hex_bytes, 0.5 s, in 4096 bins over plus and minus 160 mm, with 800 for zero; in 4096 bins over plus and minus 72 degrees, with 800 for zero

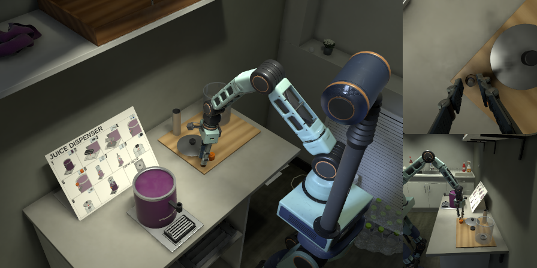R 34 1385 1344, -13 99 -4, -24 0 97, 31. Base. Camera 2245, 1 68 73, 100 -2 0

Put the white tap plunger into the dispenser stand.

800800800800800800FFA800800800
